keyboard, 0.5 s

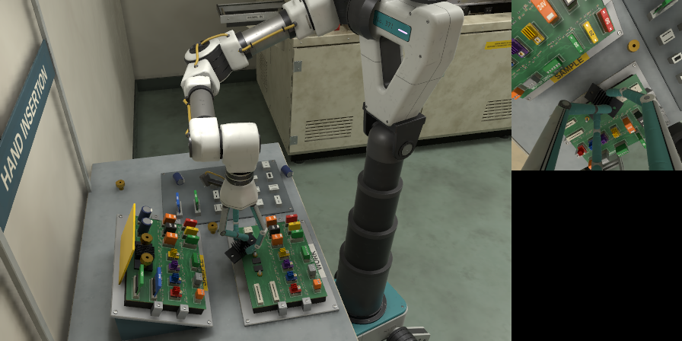R -49 821 770, -5 100 -1, 80 5 60, 41, tips 0 26 182, 24 14 200, -24 14 200. Base. Camera 892, 0 61 79, 100 1 0

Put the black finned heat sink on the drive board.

> d17 r7 s11 k3 q22 x15
